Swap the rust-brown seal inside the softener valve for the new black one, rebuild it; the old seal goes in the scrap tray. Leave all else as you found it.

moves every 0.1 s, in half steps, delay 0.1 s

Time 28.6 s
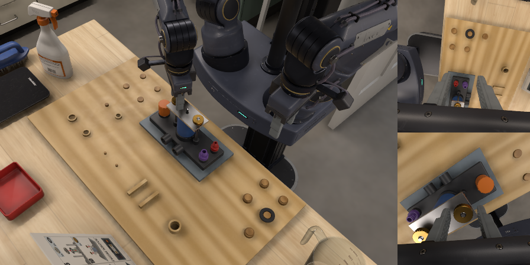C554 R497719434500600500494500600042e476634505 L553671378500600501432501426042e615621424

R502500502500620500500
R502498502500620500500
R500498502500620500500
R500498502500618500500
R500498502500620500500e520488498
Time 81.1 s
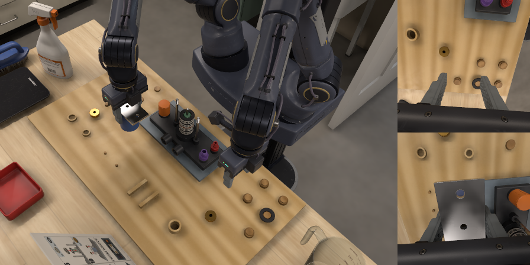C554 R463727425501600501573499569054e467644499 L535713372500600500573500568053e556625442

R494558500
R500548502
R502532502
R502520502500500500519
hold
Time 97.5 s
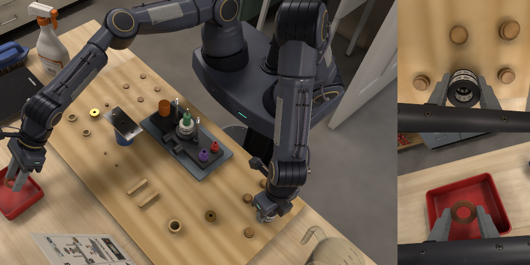C554 R391748380456578455440512579040e457692473 L560751365500600500584500554041e559631414

R496520496
R498514500500500500515
R500508500502500500512
hold
R502498502500500500500
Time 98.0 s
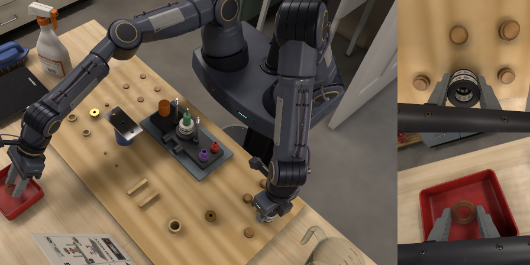C554 R390752379457579456440511579048e459696469 L560751365500600501584500554041e559631414

hold
hold
hold
hold
R508476508
R514454514
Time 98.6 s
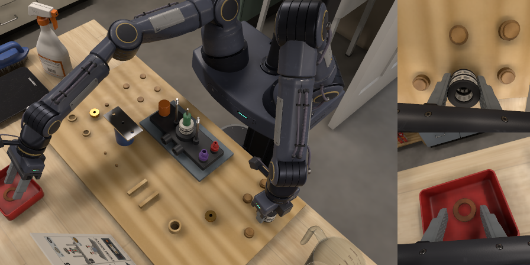C554 R390752379457579456440511579052e459696469 L560751365500600501584500554041e559631414

R518438522
R526438524e482446542
R536438538504500496500e482442552
R550440550506500492500
R566442570510500490500
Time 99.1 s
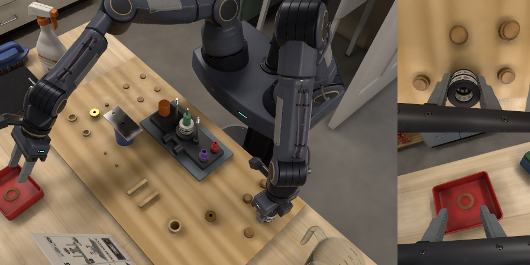C554 R398735387458580457440511579052e454678483 L560751365500600500584500554041e559631413

R582442584512500488500 L500496502
R588444596514508484500 L500478502
R584450600516520482500 L498458504
R578458602516534480500e524434552 L486444518
R572464602516544478500 L472440534
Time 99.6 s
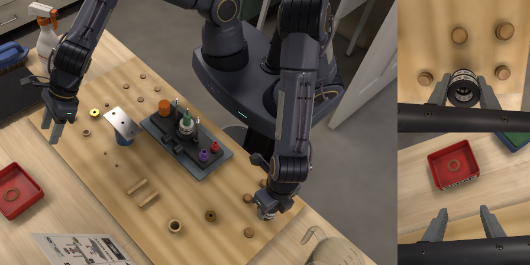C554 R418722410464589472452508587052e457655502 L559744367500600500584500554041e561627419

R562474594514552478500 L450432558
R552480582510554480500 L434428576
R546486576508556480500 L424422588e508480614
R540488572506556480500 L424422588e510490610
R538488568504556480500 L422420590e514494604
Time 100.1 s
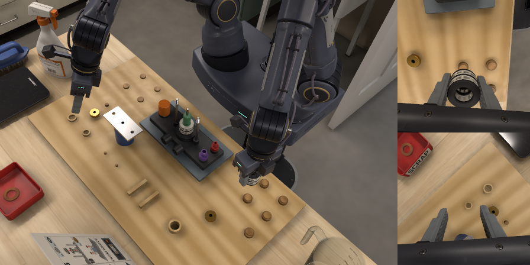C554 R431717432473596494499506600052e464645510 L542725385500600500584500554041e564621446

R538488564502556480500 L424424588
R540488564500556480500 L424434586
R540490564498556480500 L426450584
R540488564496554482500 L428470580
R540488558496552482500 L432484576
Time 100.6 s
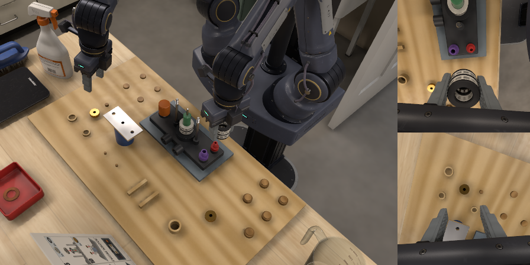C554 R441715448489599502547503588052e470638519 L523711407500600500584500554041e567623465

R538488556494552484500 L430494576
R534490550494546486500 L432498572
R522492532496528490500 L440500566e476524536
L450498556
R504498500500502500500 L470500532
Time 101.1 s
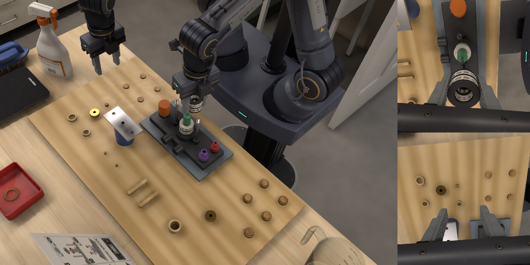C554 R447713458500600500573500569052e476633528 L506710425501600500584500554041e562628475

R504498498500500500500 L490500512
hold
hold
R502500500
hold
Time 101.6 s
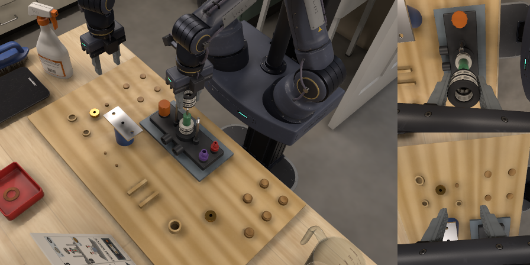C554 R447713458500600500573500569052e476633528 L504710426500600500584500554041e561629475

L504498498
R502500500 L506498496
hold
hold
hold
